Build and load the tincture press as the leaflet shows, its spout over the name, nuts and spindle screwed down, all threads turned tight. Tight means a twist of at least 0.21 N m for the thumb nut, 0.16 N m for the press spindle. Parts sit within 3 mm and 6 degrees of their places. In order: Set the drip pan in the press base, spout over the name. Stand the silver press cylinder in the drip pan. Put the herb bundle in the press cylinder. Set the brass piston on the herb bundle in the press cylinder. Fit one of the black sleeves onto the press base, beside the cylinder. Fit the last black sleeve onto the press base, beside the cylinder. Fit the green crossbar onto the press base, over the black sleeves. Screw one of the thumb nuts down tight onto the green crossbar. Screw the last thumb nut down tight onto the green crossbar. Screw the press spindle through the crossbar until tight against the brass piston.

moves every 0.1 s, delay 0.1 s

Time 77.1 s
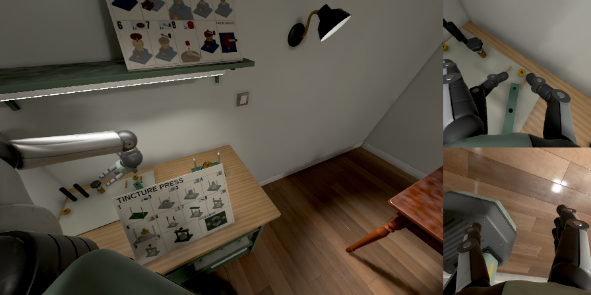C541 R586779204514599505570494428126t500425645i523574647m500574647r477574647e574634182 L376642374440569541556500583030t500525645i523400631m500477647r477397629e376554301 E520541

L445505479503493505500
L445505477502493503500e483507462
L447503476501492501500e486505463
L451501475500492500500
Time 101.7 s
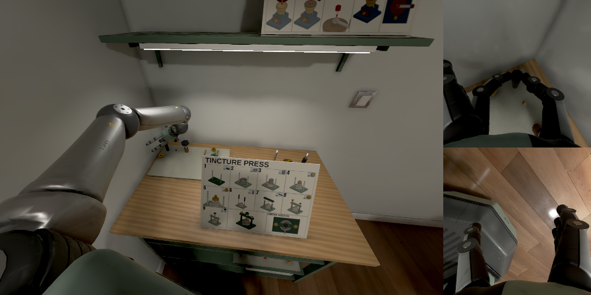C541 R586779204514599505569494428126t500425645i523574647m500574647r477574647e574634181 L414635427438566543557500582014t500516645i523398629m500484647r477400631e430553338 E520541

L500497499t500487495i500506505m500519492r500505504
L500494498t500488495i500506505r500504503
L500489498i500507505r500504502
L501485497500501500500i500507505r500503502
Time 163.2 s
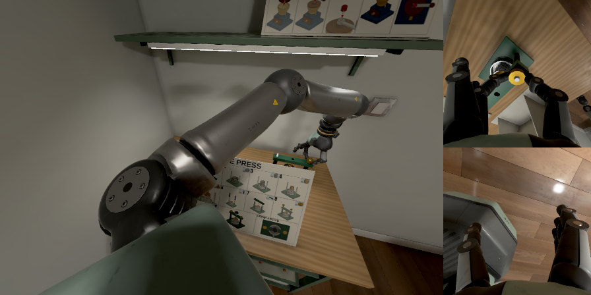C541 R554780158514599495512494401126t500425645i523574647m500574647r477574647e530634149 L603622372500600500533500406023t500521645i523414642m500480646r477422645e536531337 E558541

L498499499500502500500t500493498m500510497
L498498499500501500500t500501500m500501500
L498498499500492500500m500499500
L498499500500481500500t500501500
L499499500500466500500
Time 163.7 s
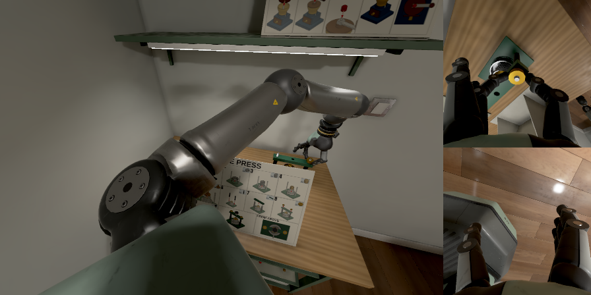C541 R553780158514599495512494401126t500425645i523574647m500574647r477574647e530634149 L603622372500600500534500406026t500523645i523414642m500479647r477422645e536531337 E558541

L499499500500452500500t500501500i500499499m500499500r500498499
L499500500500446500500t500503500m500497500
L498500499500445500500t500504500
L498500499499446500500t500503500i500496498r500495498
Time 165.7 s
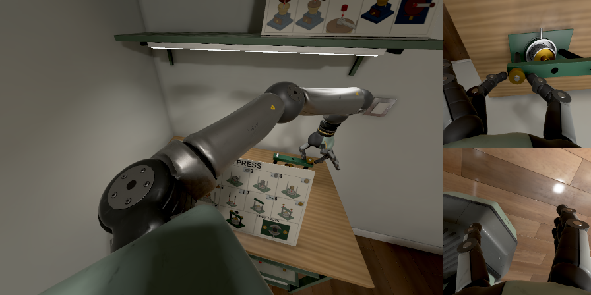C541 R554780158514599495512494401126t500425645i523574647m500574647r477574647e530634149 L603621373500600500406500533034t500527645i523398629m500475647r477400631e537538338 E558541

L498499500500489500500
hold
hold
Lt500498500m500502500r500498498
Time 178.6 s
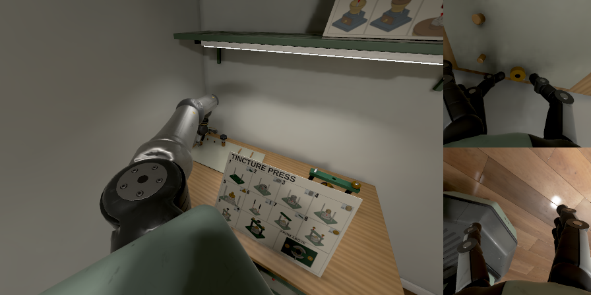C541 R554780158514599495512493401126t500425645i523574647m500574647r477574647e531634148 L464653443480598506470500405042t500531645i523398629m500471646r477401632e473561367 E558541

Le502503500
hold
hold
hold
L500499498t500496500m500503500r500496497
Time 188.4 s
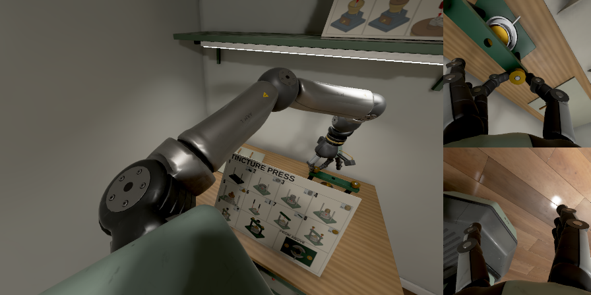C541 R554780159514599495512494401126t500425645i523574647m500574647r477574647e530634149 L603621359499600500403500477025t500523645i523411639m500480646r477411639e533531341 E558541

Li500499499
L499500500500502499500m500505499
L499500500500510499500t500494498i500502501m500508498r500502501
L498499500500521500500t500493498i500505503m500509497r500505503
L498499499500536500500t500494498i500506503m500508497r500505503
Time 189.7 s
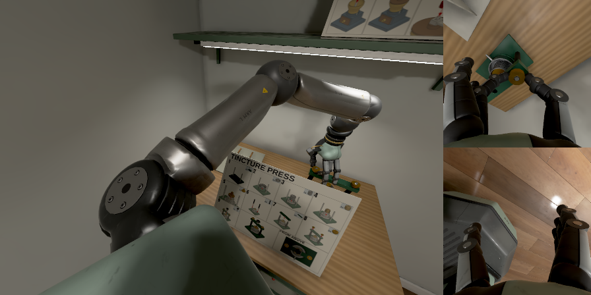C541 R553780159514599495512494401126t500425645i523574647m500574647r477574647e530634149 L603621358501600500492501600023t500521644i523421645m500480646r477421645e531527341 E558541

L498499501501555500500r500501500e503505500
L498500501501554500500
L498499501501554500500e502499497
L498499501501555500500e502501498
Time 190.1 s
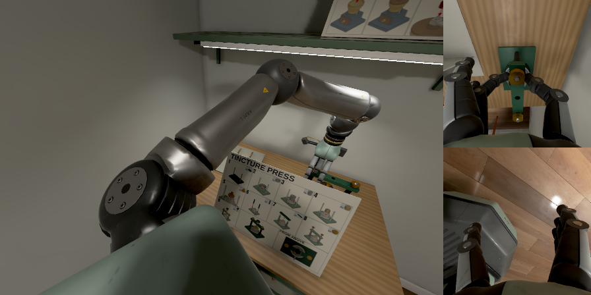C541 R554780159514599495512494401126t500425645i523574647m500574647r477574647e530634149 L603621359501600500568500573023t500521645i523422645m500480646r477423645e531527340 E558541

L498500502500555499500e501502500
L498499502500554499500e501502500
L498499502501554499500e503502499
L499499502501554500500e503501497
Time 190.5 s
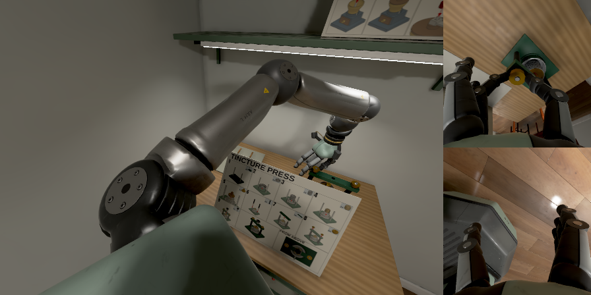C541 R554780159514599495512494401126t500425645i523574647m500574647r477574647e530634149 L603621359501600498600499500023t500522645i523422645m500481646r477423645e531527340 E558541

L499499502501554500500e502502498
L499500502501554499500e502503499
L499499502501554499500e502503499
L499499501501555499500
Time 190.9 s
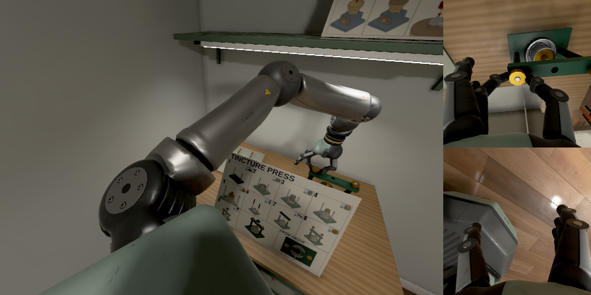C541 R554780159514599495512494401126t500425645i523574647m500574647r477574647e530634149 L603621359500600499568499426023t500522645i523422645m500481646r477423645e532527340 E558541

L500500501501556499500
L500499501500546500500
L500499501500523500500
hold
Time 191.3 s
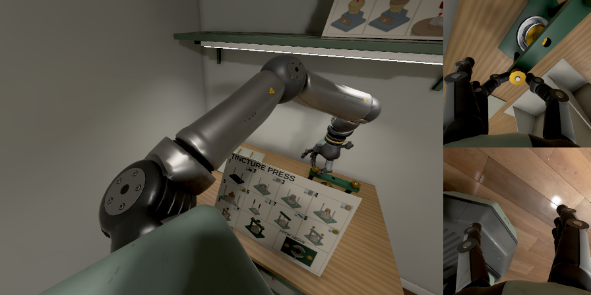C541 R554780159514599495512494401126t500425645i523574647m500574647r477574647e530634149 L603621359499600499503499400023t500523645i523422645m500481646r477423645e533525338 E558541

hold
L499499500500500500500
hold
hold
hold
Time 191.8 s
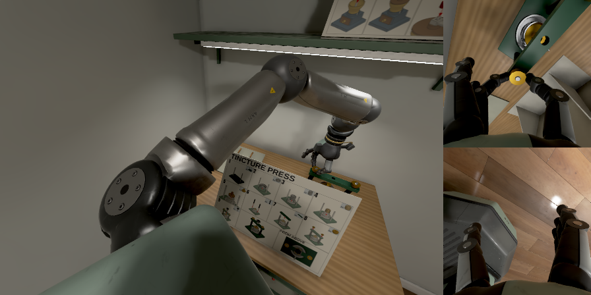C541 R554780159514599495512494401126t500425645i523574647m500574647r477574647e530634149 L603621359499600499500499400023t500523645i523422645m500481646r477423645e533524337 E558541

hold
L499499500
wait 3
L499499500500501500500t500493498m500509497
Lt500501500m500501500
L500499500500493499500m500499500
L500499500500481499500
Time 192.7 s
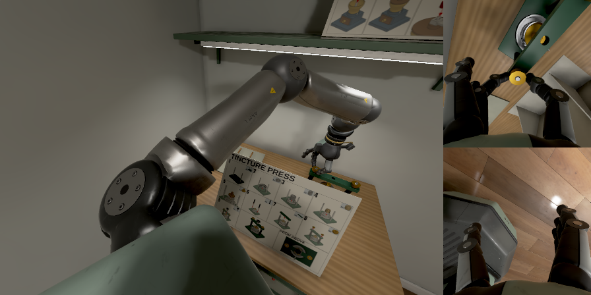C541 R554780159514599495512494401126t500425645i523574647m500574647r477574647e530634149 L603621359499600499500499400025t500523645i523422645m500481646r477423645e533524337 E558541

L499500500500464500500t500501500m500499500e500514507
L498500500500450500500i500498499m500499500r500498499
L498500500500446500500t500503500m500497500
L498499500500446500500
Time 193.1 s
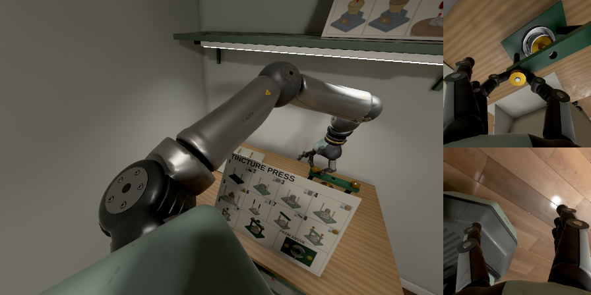C541 R554780158514599495512494401126t500425645i523574647m500574647r477574647e530634149 L603621359500600499548499412028t500525645i523422645m500479646r477422645e532528340 E558541

L498499499500445500500t500501500i500495498r500495498
L499499499500443500500i500487492m500498500r500486493
L499499499499443500500i500486492r500484490e502506500
L499499499499444500500i500487491r500486491e501501499
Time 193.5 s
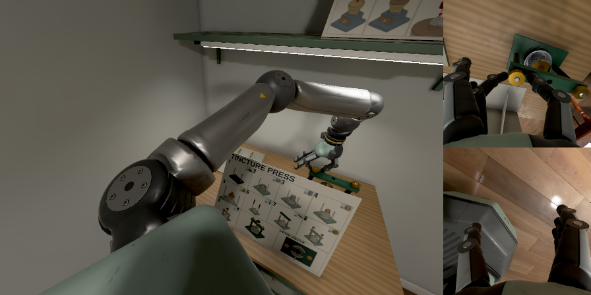C541 R554780158514599495512494401126t500425645i523574647m500574647r477574647e530634149 L603621359501600500598499478033t500527645i523415642m500476646r477415642e532534342 E558541

L498499499500444500500i500489492r500489492e502499498
L498499500500443500500i500495496r500493494e502499498
L499499499499443500500i500493494r500496497e502501498
L499499499499442500500i500496496r500498498e503502498
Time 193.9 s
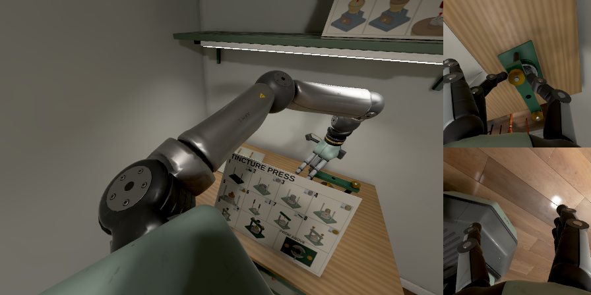C541 R554780159514599495512494401126t500425645i523574647m500574647r477574647e530634149 L603621359501600500586499551034t500527645i523403634m500475647r477400632e532533342 E558541

L499499500500442500500r500497497e503502498
L499499500500443500500e502501498
L499499499499444500500r500499499e502501498
L499499499499443500500e500500499
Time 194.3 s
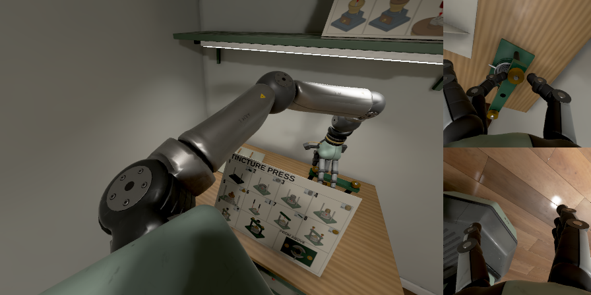C541 R554779159514599495512494401126t500425645i523574647m500574647r477574647e530634148 L603621359500600501506499600034t500527645i523398630m500475647r477398629e532533342 E558541

L499499500500443500500e502500498
L498499500500444500500e501503500
L498499500500443500500e500502500
L498500500499443500500e501500499
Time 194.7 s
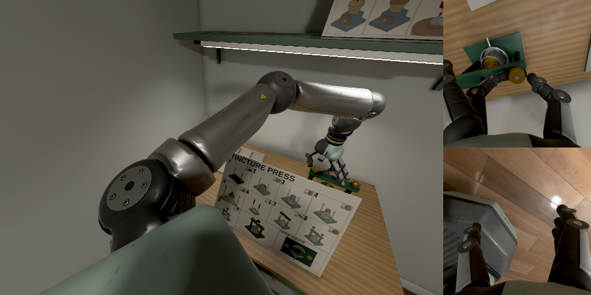C541 R554780158514599495512494401126t500425645i523574647m500574647r477574647e530634149 L603621359500600501428500569034t500527645i523398629m500475647r477397629e532534342 E558541

L499500499499443500500e502501498
L499499499500443499500e502500499
L499499499500443500500e500500499
L499498500500444500500e501502499
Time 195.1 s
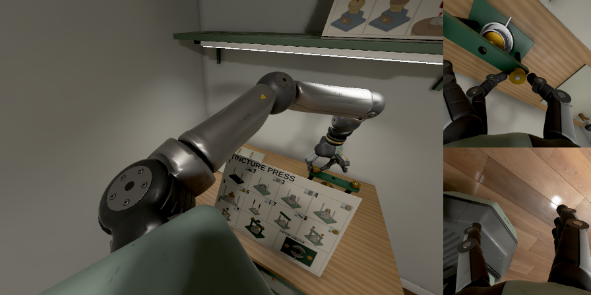C541 R554780159514599495512494401126t500425645i523574647m500574647r477574647e530634148 L603621358500600500401500489034t500527645i523398629m500475647r477397629e532533342 E558541

L499499500500444500500e501502499
L498500500499445499500
L498500499499465499500
L498499500500487500500
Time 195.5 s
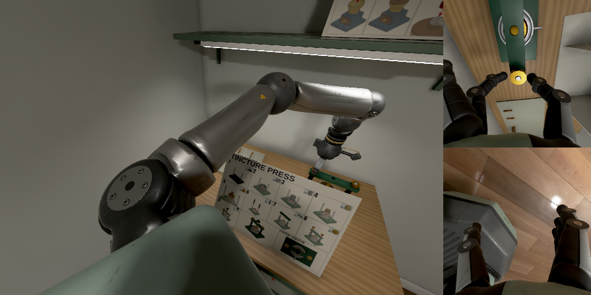C541 R554780159514599495512494401126t500425645i523574647m500574647r477574647e530634149 L603621359500600500442500418034t500527645i523398629m500475647r477397629e532534342 E558541

hold
L499499499500500500500
Lt500498500m500501500
L499499499500501500500t500494500m500505500
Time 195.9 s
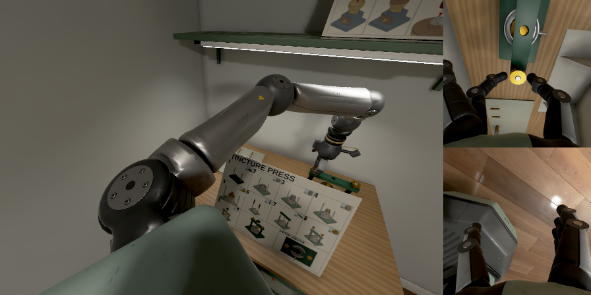C541 R554780159514599495512494401126t500425645i523574647m500574647r477574647e530634149 L603621359500600500452500412034t500527645i523398629m500475647r477397629e532535343 E558541

L499499499500502500500
L499499499500502500500t500494500m500505500
L498499499500502500500t500500499m500505500
L499499499500508500500t500496499m500504499r500501501
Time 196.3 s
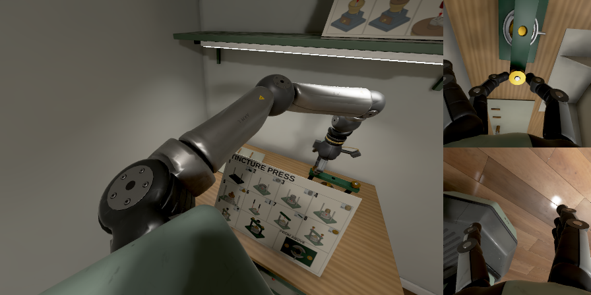C541 R554780158514599495512494401126t500425645i523574647m500574647r477574647e530634149 L603621358500600500450500413026t500523646i523398629m500479647r477397629e532535342 E558541

L499500500500517500500t500491497i500503503m500512496r500505504
L499499499500533500500t500486495i500506505m500518492r500506505e501492496
L499499499500548500500t500486495i500506505m500519492r500506505
L499499499500555500500t500486495i500506505m500519492r500506505
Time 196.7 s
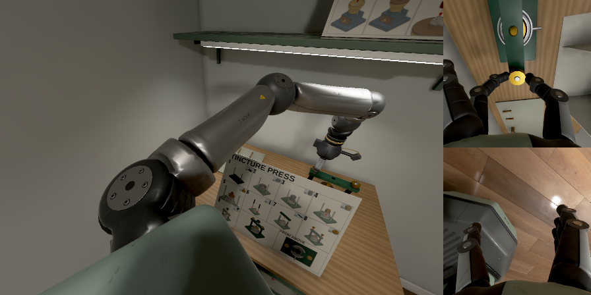C541 R554780158514599495512494401126t500425645i523574647m500574647r477574647e530634149 L603621358500600500435500424024t500522645i523399630m500480647r477400631e532533342 E558541

L499499499501556499500i500506505m500519493r500506505e500487495
L499499500501556499500i500507505r500507505
L499498500500557500500i500507504r500507504e502496496
L499499500500556500500i500506504r500505504e502502499
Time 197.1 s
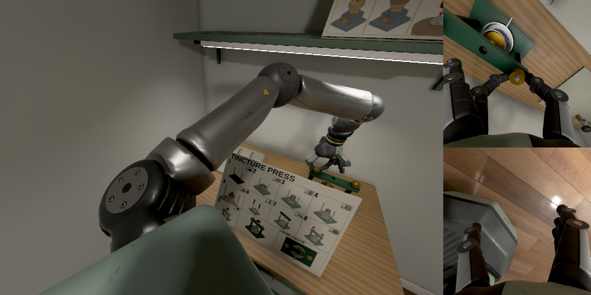C541 R554779159514599495512494401126t500425645i523574647m500574647r477574647e530634148 L603621358500600500400500497023t500522645i523406637m500481646r477407637e532528340 E558541

L499499500500556500500i500507504r500506504e502502499
L499498499500557500500i500507504r500506503e502501498
L499499499501557500500i500505502r500502501e501501499
L499499499501556499500i500504502r500501500e501500500
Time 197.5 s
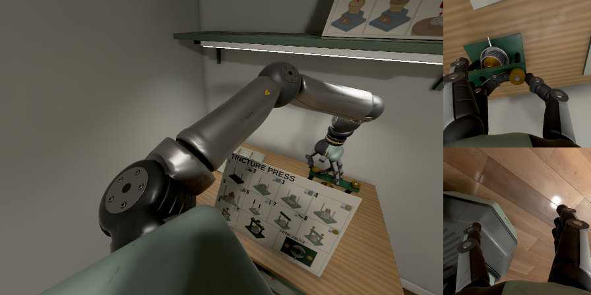C541 R554779158514599495512494401126t500425645i523574647m500574647r477574647e530634148 L603621358500600500432500573023t500522645i523415642m500480646r477414642e533528339 E558541

L499499499500556500500i500503501r500502501e501501499
L499499500500557500500i500504502e502501498
L499499499500556500500e502502499
L499499499501556500500r500502501e502502499
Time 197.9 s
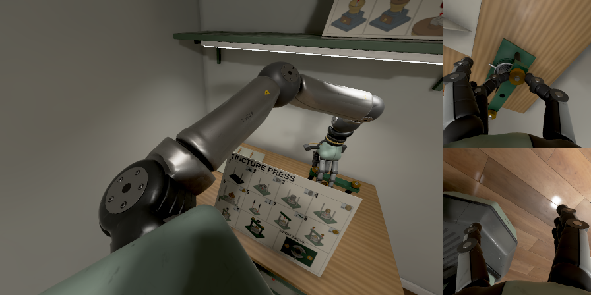C541 R554779158514599495512494401126t500425645i523574647m500574647r477574647e530634148 L603621358500600500522500598023t500521645i523421644m500480646r477418643e532528340 E558541

L499499499501556500500
L499498499500556500500e501499498
L499499499500557500500e501503500
L499499499500557500500e501503500
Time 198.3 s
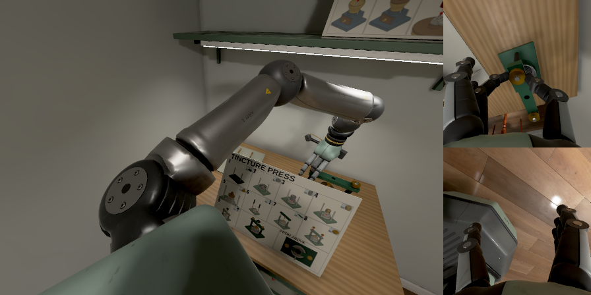C541 R554779158514599495512494401126t500425645i523574647m500574647r477574647e530634148 L603621358500600500582500557023t500522645i523423645m500480646r477419644e533527339 E558541

L499499499500556499500e501501500
L499499499500556499500e501501500
L499498499501557500500e501501499
L499499499501557500500e501501499
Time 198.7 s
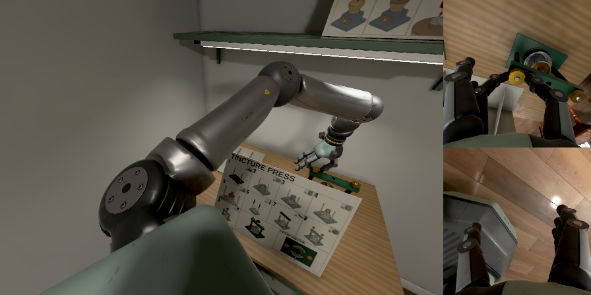C541 R554779158514599495512494401126t500425645i523574647m500574647r477574647e530634148 L603621358500600500594500466023t500521645i523423645m500480646r477419644e532528340 E558541

L499499499500556500500e501501499
L499499499500556500500
L499499499500554500500
L499498499500536500500
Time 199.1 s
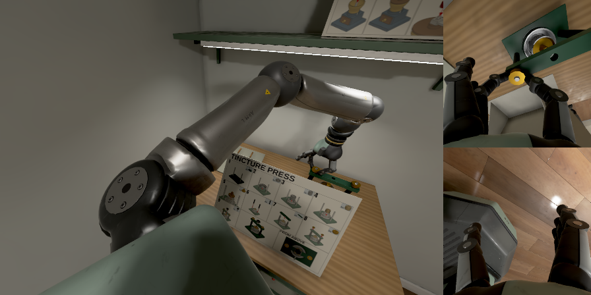C541 R554779158514599495512494401126t500425645i523574647m500574647r477574647e530634148 L603621358500600500536500407023t500521645i523423645m500480646r477419644e533527339 E558541

hold
L499499500500502499500
hold
hold
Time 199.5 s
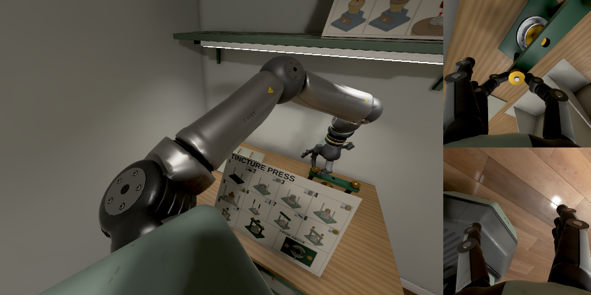C541 R554780158514599495512494401126t500425645i523574647m500574647r477574647e530634148 L603621358500600500505500400023t500521645i523423645m500480646r477419644e532525338 E558541

L499499500500501500500t500490497m500516494r500501500
L499499500500500500500t500496499m500506498
L499499499500492500500t500501500m500499500r500499500
L499499499500481500500r500499500
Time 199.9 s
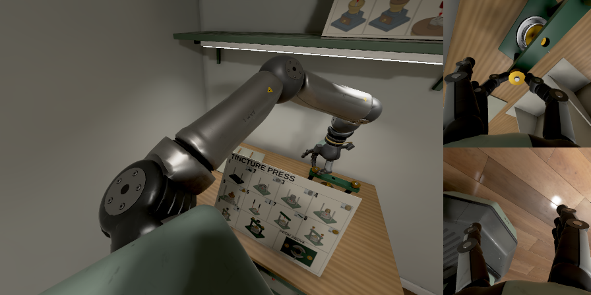C541 R554780158514599495512494401126t500425645i523574647m500574647r477574647e530634149 L603621358500600500504500400024t500522645i523423645m500480647r477421644e532525338 E558541

L499499500499464500500t500501500
L498499500499450500500t500501500m500500499
L498499500500444500500t500503500m500498500
L498499500500443501500t500503500m500497500
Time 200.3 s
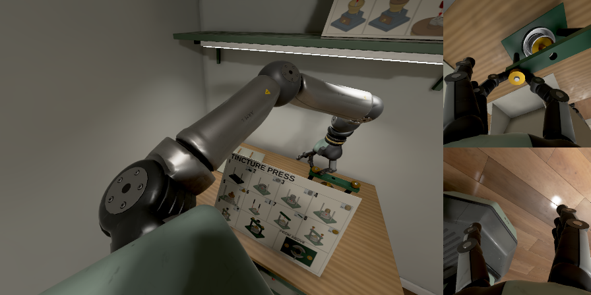C541 R554780158514599495512494401126t500425645i523574647m500574647r477574647e530634149 L603621358500600500552500415028t500523645i523423645m500478647r477419644e532528340 E558541

L498499500500443501500
L499500499500443500500i500493496r500494497
L499500499500443500500i500486492r500488493e501507501
L498499500500443500500i500486492r500488492e501500499
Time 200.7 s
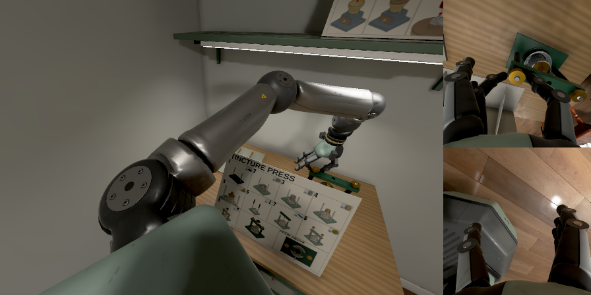C541 R554780159514599495512494401126t500425645i523574647m500574647r477574647e530634149 L603621358500600500599500485033t500526645i523421645m500475647r477418644e532534342 E558541

L498498500500444500500i500487491r500491493e501498498
L499499499500443500500i500489492r500491493e502501498
L499499499500443500500i500491493r500490493e502502499
L499499500500442500500i500493495e501501499
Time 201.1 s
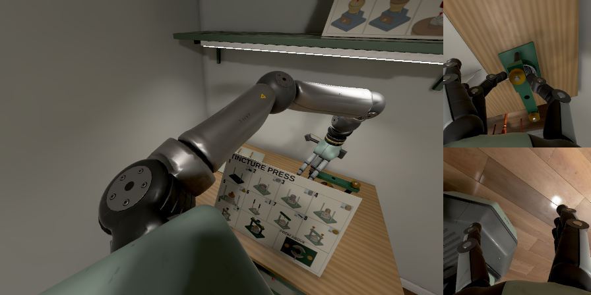C541 R554779159514599495512494401126t500425645i523574647m500574647r477574647e530634148 L603621358500600500576500566033t500526645i523405635m500475647r477405635e533533342 E558541

L499499500500442500500e500500499
L498499499499443500500r500499499e501500499
L499499500499443500500e502500498
L499500500500442500500r500498498e502500498
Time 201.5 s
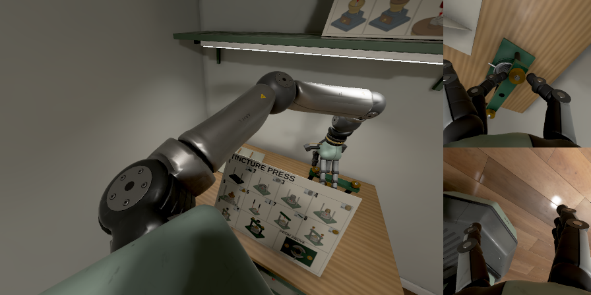C541 R554779159514599495512494401126t500425645i523574647m500574647r477574647e530634148 L603621358500600500498500600033t500526645i523398629m500475647r477399631e532533342 E558541

L499499499500442500500e501501499
L498499499500443500500e501502500
L498499500500443500500e502501499
L499499500500443500500e501501499
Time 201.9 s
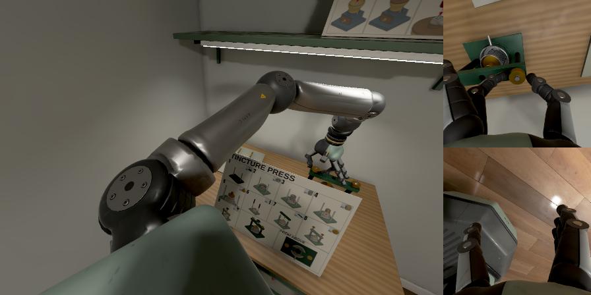C541 R554779158514599495512494401126t500425645i523574647m500574647r477574647e530634148 L603621358500600500422500563033t500526645i523398629m500475647r477399631e532533342 E558541

L499499500500443500500e502503499
L499499499500442500500e501501499
L498500499500442500500e501500499
L498499499500443500500
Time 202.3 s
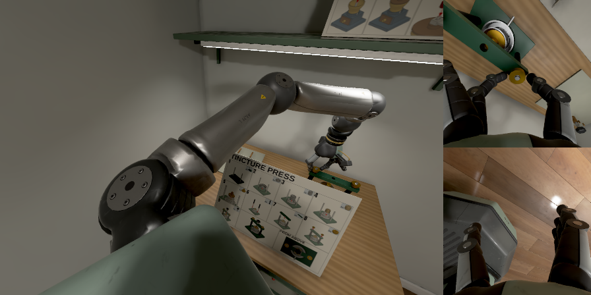C541 R554780158514599495512494401126t500425645i523574647m500574647r477574647e530634148 L603621358500600500402500480033t500526645i523398630m500475647r477399631e533534342 E558541

L499499500500443500500e501502499
L499500500499447500500
L499499500500467500500
L498499500500488500500
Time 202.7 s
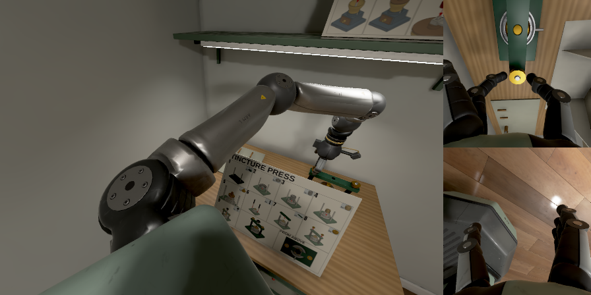C541 R554780158514599495512494401126t500425645i523574647m500574647r477574647e530634149 L603621358500600500449500414033t500526645i523398630m500475647r477399631e533535342 E558541

hold
L499499499
hold
hold
hold
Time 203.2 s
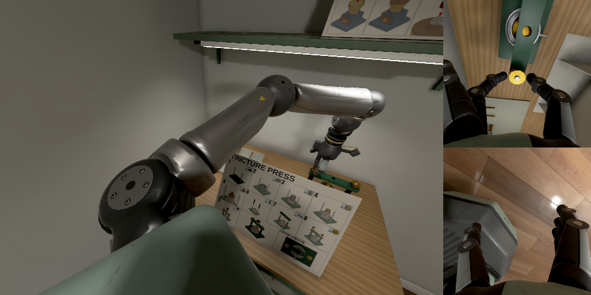C541 R554780158514599495512494401126t500425645i523574647m500574647r477574647e530634149 L603621358499600500459500409033t500526645i523398630m500475647r477399631e533535342 E558541

L499500499
hold
L499499499
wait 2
L498499500500501499500t500496500m500504500r500498498
L498499500501502499500t500494500m500505500
Lm500505500
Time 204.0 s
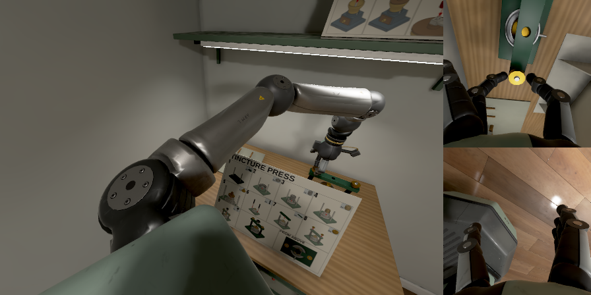C541 R554780158514599495512494401126t500425645i523574647m500574647r477574647e530634149 L603621358500600500458500409030t500525645i523398630m500476647r477400631e532535342 E558541

L499499500500502500500t500497500m500505500
L499499500500509500500t500497499m500504499
L499500499500519500500t500492497i500502502m500511496r500500499
L499499499500535500500t500487495i500505505m500518493r500503503e501492496
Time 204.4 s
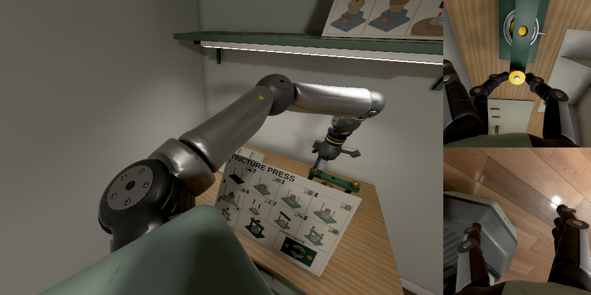C541 R554780159514599495512494401126t500425645i523574647m500574647r477574647e530634149 L603621358500600500448500414025t500522645i523398630m500479647r477400632e532535343 E558541

L499499500500550500500t500486495i500507506m500519492r500506505
L499499500501555500500t500486495i500507505m500519493r500506504
L499499499501557500500i500506505r500506504e500487494
L499499499500557500500i500507505r500505503
